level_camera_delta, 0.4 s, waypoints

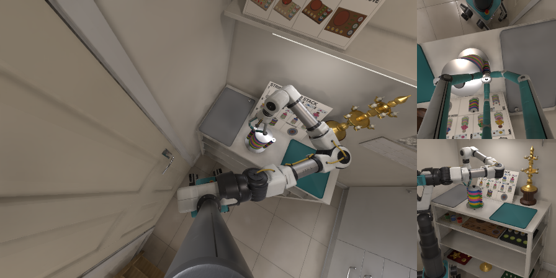R 298 825 363, 0 100 0, -33 0 94, 21, tips 0 -16 198, 15 8 199, -14 9 199. Base. Camera 1023, -1 94 33, 100 1 0

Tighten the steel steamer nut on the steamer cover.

R500499500500613500485t500506498i490495497m511493496 B500499500
